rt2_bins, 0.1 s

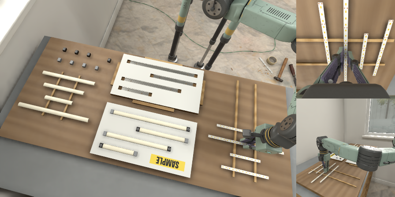R 735 257 42, 0 0 -100, 100 8 0, 9. Base. Camera 947 -102 737, -36 -9 -93, -30 95 3

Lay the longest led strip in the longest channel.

0 126 124 136 128 128 128 241 128 128 128
